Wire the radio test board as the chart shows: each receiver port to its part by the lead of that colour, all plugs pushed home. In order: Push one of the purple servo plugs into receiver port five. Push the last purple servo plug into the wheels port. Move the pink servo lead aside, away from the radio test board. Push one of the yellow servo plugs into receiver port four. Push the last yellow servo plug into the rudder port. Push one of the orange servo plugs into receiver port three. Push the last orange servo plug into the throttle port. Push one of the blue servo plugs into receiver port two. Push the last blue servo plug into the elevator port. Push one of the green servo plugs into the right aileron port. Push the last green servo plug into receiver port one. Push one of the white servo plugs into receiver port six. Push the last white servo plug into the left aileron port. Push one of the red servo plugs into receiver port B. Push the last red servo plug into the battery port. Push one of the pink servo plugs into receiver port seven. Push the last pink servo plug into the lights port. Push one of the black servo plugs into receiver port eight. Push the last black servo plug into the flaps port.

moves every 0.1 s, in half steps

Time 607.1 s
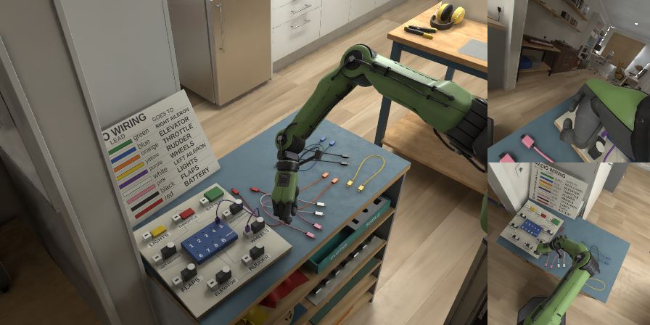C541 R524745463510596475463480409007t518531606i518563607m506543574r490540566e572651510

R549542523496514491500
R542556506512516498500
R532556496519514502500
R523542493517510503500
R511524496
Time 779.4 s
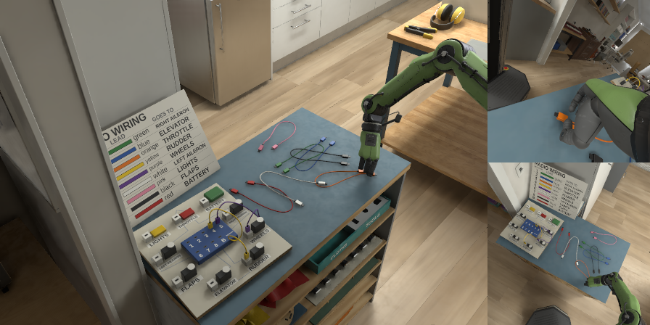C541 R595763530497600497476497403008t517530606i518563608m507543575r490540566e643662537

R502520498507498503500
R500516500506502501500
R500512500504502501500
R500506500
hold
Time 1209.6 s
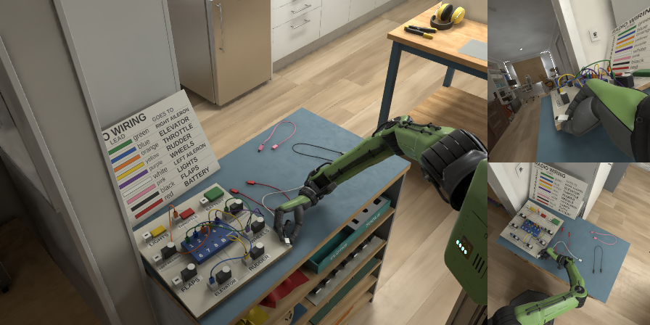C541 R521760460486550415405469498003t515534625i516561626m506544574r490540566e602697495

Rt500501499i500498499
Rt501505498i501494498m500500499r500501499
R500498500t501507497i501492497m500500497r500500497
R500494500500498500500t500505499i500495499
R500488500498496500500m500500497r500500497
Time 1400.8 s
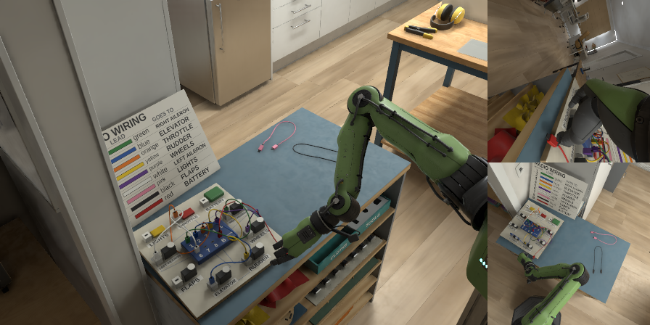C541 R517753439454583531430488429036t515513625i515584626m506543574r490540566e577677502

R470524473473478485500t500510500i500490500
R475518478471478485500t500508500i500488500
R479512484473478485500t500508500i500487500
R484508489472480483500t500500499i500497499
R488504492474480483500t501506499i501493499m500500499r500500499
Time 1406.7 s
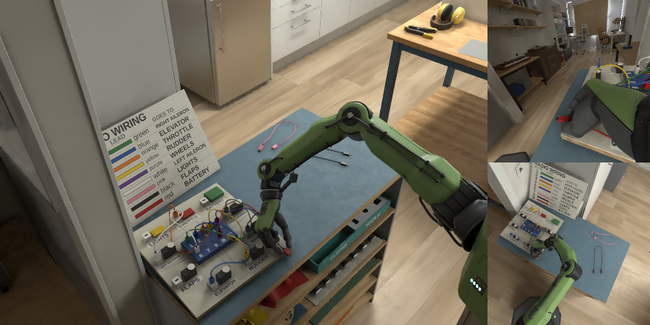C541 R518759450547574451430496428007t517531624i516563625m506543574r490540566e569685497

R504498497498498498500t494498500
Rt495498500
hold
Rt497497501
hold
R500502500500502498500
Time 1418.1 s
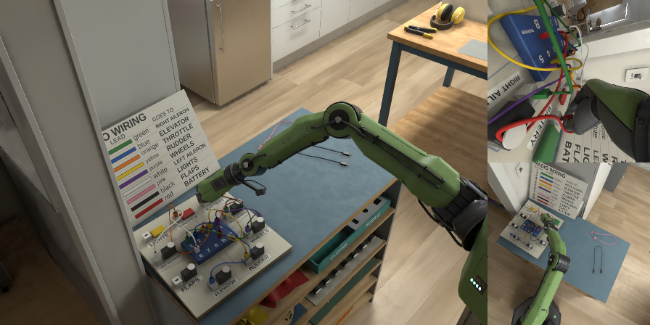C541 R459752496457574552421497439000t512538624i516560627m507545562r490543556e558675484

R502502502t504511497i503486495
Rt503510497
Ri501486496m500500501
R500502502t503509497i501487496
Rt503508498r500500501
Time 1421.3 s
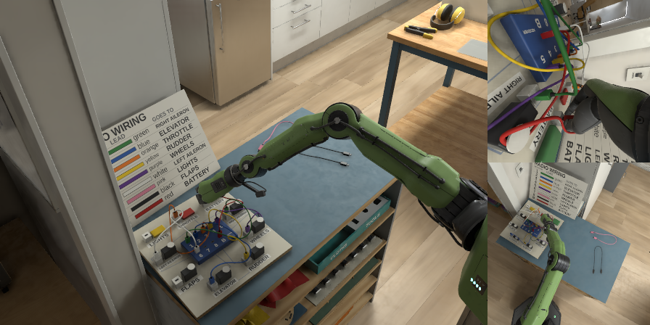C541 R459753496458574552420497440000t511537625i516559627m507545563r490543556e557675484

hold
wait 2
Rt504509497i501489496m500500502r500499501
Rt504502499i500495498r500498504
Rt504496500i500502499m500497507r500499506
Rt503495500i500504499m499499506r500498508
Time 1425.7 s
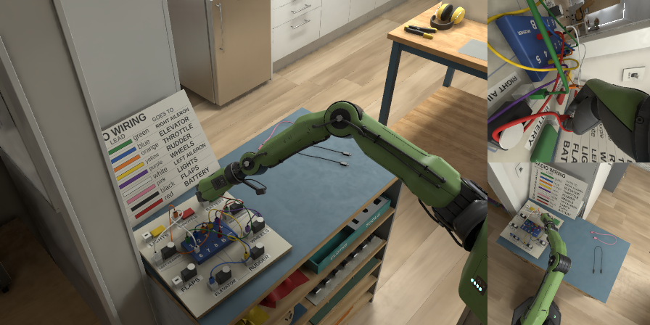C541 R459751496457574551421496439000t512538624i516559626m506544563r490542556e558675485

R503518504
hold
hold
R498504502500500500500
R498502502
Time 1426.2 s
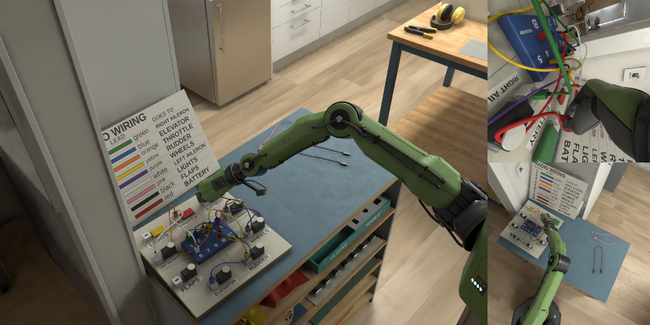C541 R459752496457574552420496440000t513538624i516559626m506545563r490542556e558675484

R498504502
hold
hold
R498502500500500500500
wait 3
Rt504524490i505476489r500501500
Rt501508497i501492497r500501500
Rt500499500i500501500r500499500
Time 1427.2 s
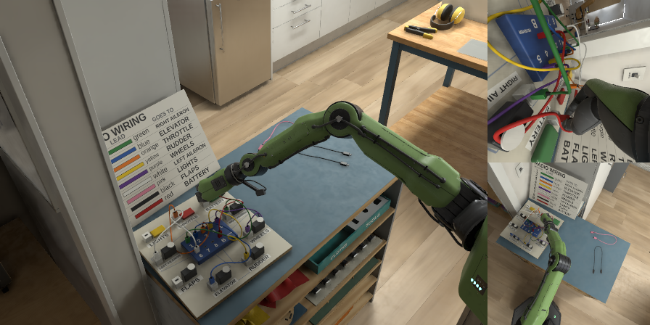C541 R459752496457574552420496440000t513537624i516559626m506545563r490543556e558675485

Rt500498500i500502500r500499500
Rt500497500i499503500
Rt500497500i499504500
Rt502495500i500504500m500500502r500499504
Rt502497500i500502500m500499507r500499505
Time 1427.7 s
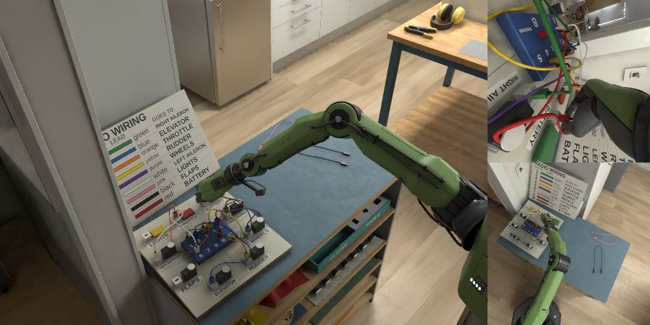C541 R459752497457574552420496440007t513532624i515564626m507545564r490542556e558675484

Rr500499505
Ri500499500m500500503r500499506
Rt501500500m500500502r500499505
R504498499498498500500m500500502
R506494501r500500502
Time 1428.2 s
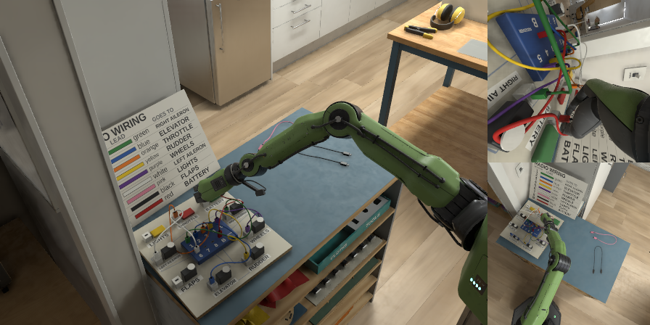C541 R459752496457574552421496439008t515531624i515564626m507543571r490540565e558675485

R508484500497496505500m500500502
R509472496496494511500m500500502
R512462489498494521500m500500502
R515460483501496526500m500500502
R517464480505502527500
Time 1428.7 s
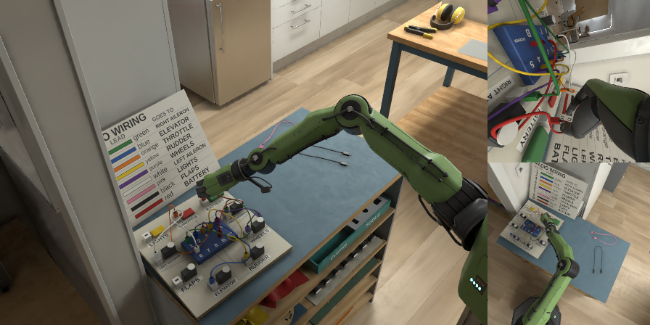C541 R461745495446568549424485436008t515531624i515564626m507543573r490540566e568678494

R515470483509508525500
R508480488507508515500
R503492495
hold
hold
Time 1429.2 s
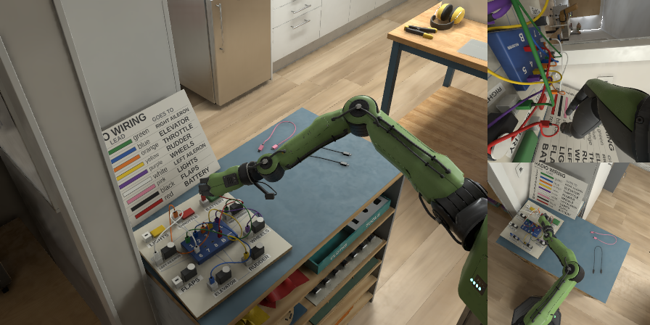C541 R463740492440560554424479439008t515531624i515564626m507543574r490540566e573682498

hold
R503476493504504509500
R504454489508506519500
R504454487505506517500
R502468489504504511500
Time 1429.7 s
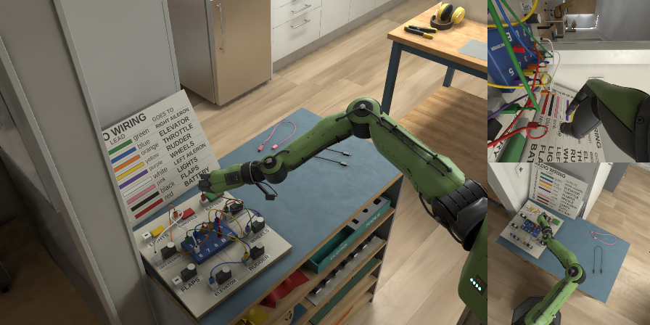C541 R463733491437553557424474441008t515531624i515564626m507543574r490540566e576686501

R500480492503506506500
R501488494504508501500
R506490497503504504500
R511492494501498506500
R513490491501502506500
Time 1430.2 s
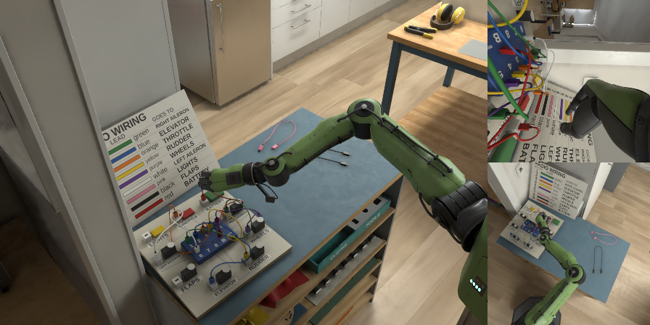C541 R464730489437548561423472442008t515531624i515564626m507543574r490540566e577688502

R511486486505508503500
R513486481505508503500
R512486479503504506500
R515486485501504506500
R516486487503504506500
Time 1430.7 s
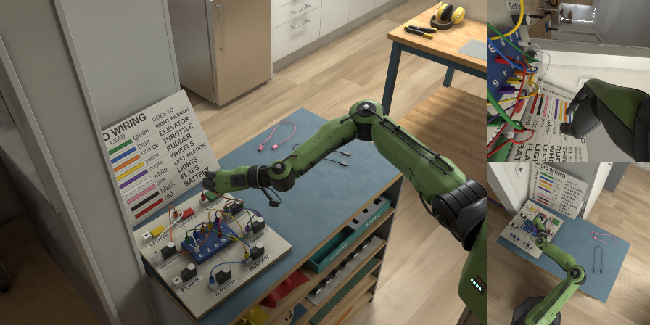C541 R467726486438544565422471445008t515531624i515564626m507543574r490540566e578689502

R518486478503504506500
R519486472503502504500
R517486472503500504500
R514486477
R512488479501500504500
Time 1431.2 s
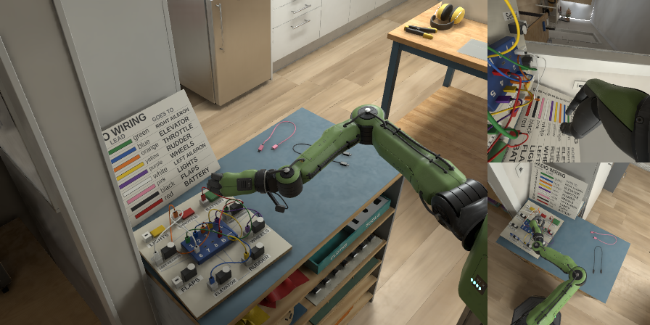C541 R471723480438541567422469446008t515531624i515564626m507543574r490540566e579693503

R513486481501500504500
R508490486
R503494495
hold
hold
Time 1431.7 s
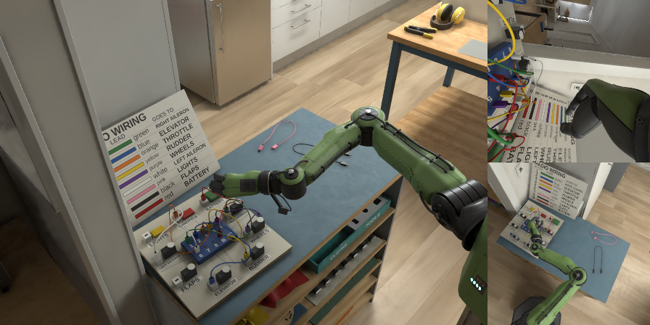C541 R473721477437540567422468446008t515531624i515564626m507543574r490540566e580695504

hold
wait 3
R500498500
hold
hold
hold
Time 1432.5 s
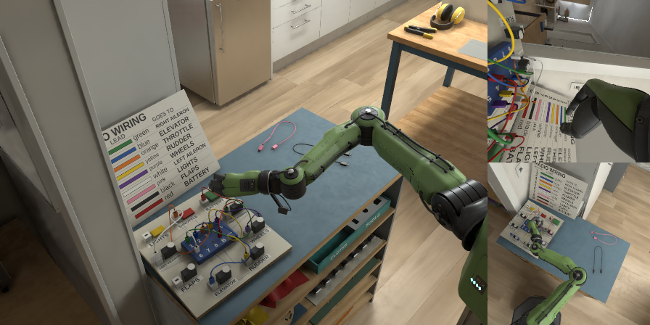C541 R473720477437540567422468446008t515531624i515564626m507543574r490540566e580694503

B500500496
B500500485
B500500469
B500500452
R503500504500500502500 B500500440
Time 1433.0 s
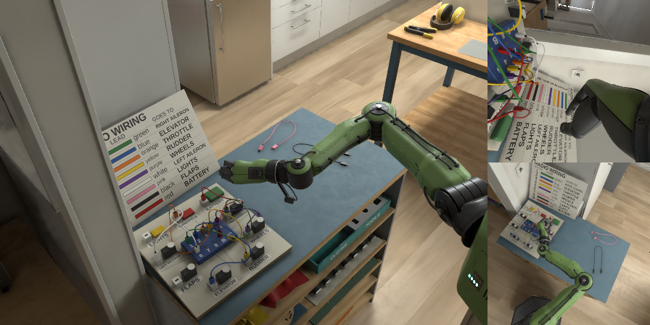C541 R482720494444539573417468454008t515531624i515564626m507543574r490540566e588694508

Re502518502 B500500431
R502500502500500500500e498502500 B500500427
Re498484500 B501500426
Re498492500 B501500430
R500500498e498500500 B501500438
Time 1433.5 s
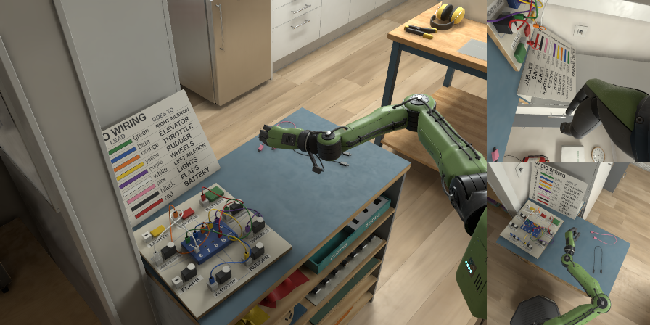C541 R513721533464539585408468476008t515531624i515564626m507543574r490540566e619696520

Re500498500 B501500451
R500500498e500498500 B501500466
Re500498500 B501500483
B506500498
R497500496 B517500510
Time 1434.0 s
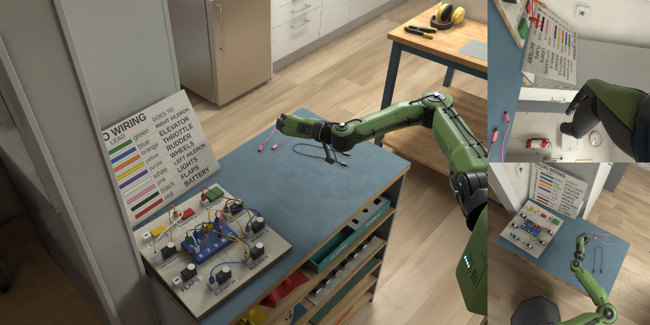C541 R524720544471539587407468484008t515531624i515564626m507543574r490540566e632696523

R495502497e500498500 B533501516
B546501519
B556501523
B561501526
R500498498 B561501527
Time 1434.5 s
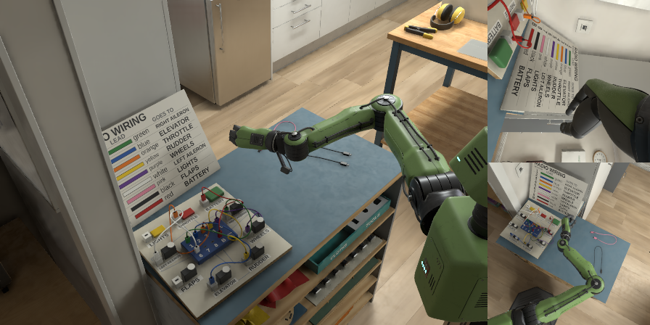C541 R482721530462539584409468474008t515531624i515564626m507543574r490540566e596696521

B556500526
B547500522
B534500516
B518499509
R506496501
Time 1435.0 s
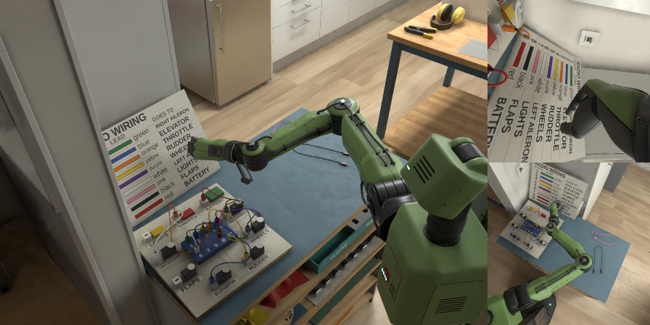C541 R455721520457539581411468469008t515531624i515564626m507543574r490540566e566695517

hold
hold
hold
hold
hold
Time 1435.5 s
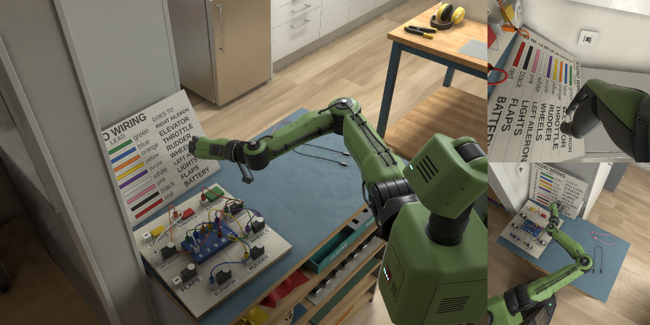C541 R456721520457539581411468468008t515531624i515564626m507543574r490540566e566695517

hold
hold
hold
R484500481496486501500 B500500500
R471500465490472502500
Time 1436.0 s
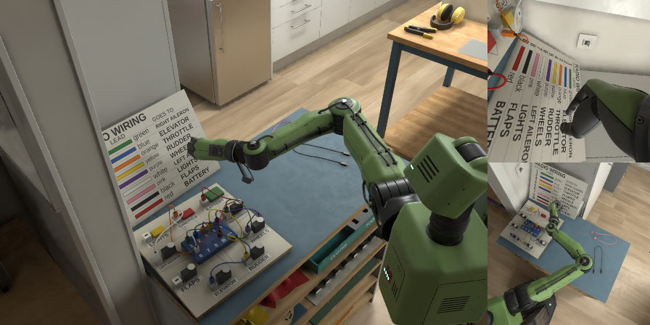C541 R454721517452541578413467463008t515531624i515564626m507543574r490540566e566695517

R463502458486464501500
R466504462485462499500
R470504469485462499500
R473504477485464499500
R479504486485464497500
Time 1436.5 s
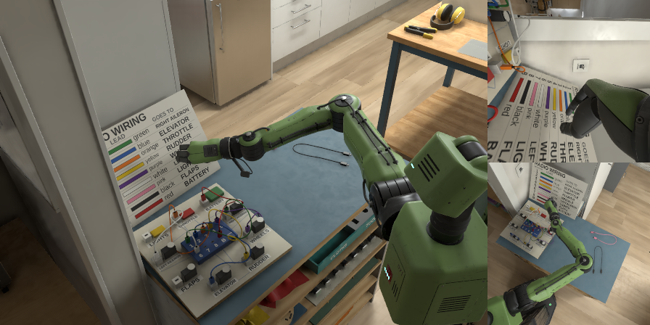C541 R445722508431549553428462442008t515531624i515564626m507543574r490540566e565692517

R482504491485464497500
R489500498485466497500
R497502505485466497500
R504496511485468497500
R513498516485470495500
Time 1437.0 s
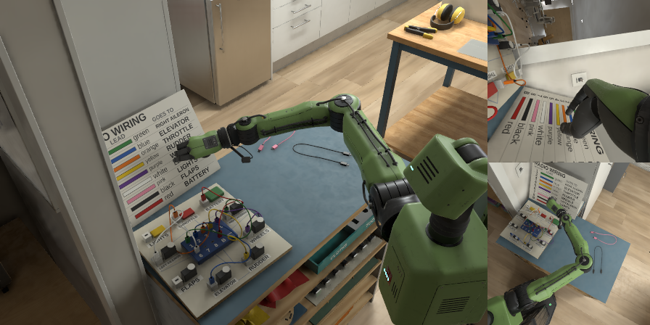C541 R444722508421557524446455429008t515531624i515564626m507543574r490540566e565692517

R520496521487470494500
R527496525487470494500
R534494530485472495500
R541494535485474495500
R550494539484476493500
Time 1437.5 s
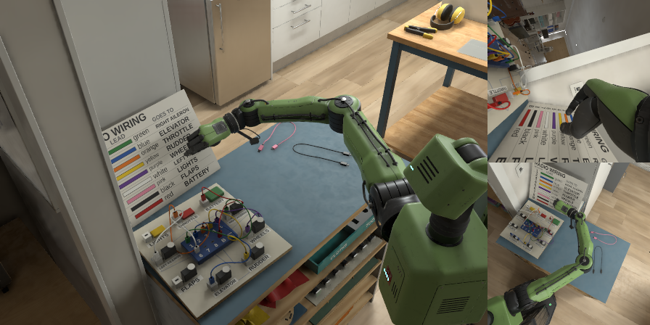C541 R452721515421562496462447424008t515531624i515564626m507543574r490540566e565693517

R557494544484478491500
R567496550482480489500
R576498555481482487500
R581502560479488484500
R583506561477494478500
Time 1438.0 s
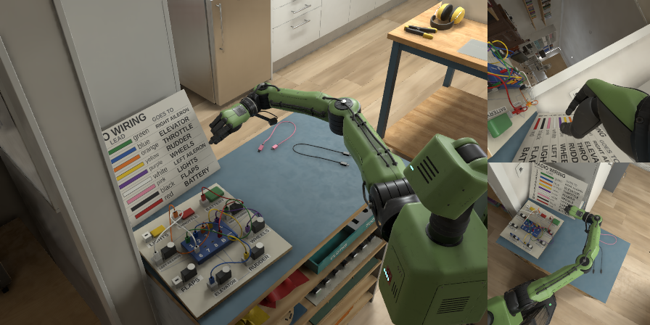C541 R471721528430567474467438429008t515531624i515564626m507543574r490540566e566695517

R577512558477502474500
R566516554478508472500
R552520547478514470500
R541520543480518469500
R530522537482520471500
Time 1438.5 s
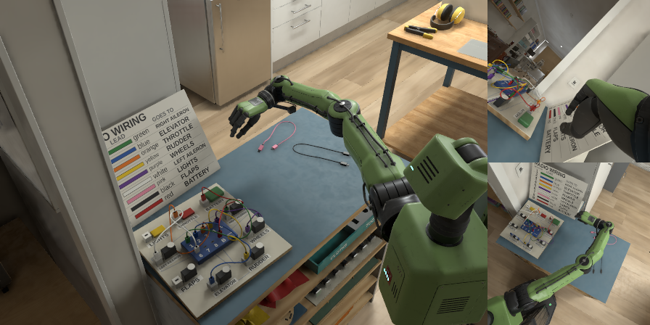C541 R486726541445576466445436446008t515531624i515564626m507543574r490540566e566697517

R525522534484520472500
R521524533484522472500
R518524531484524472500
R516524531484524472500
R516524530485524474500
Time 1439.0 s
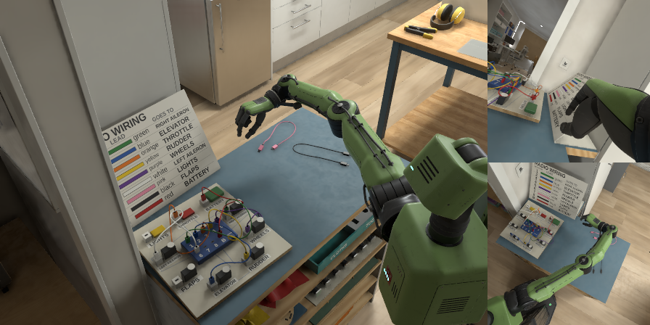C541 R492732549457583464422446468008t515531624i515564626m507543574r490540566e566697517

R516526530485526474500
R516526528485526474500
R514526528485526474500
R514524528487526476500
R516524530487528476500
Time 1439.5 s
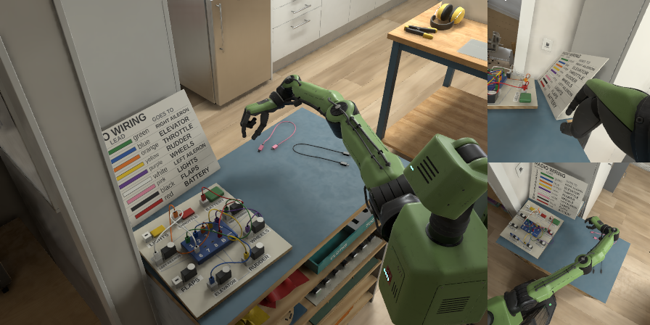C541 R496739555466586461409460491008t515531624i515564626m507543574r490540566e566698517

R518524529488528478500
R518526529486528478500
R518526529486530478500
R518524529488530478500
R518522529488530480500
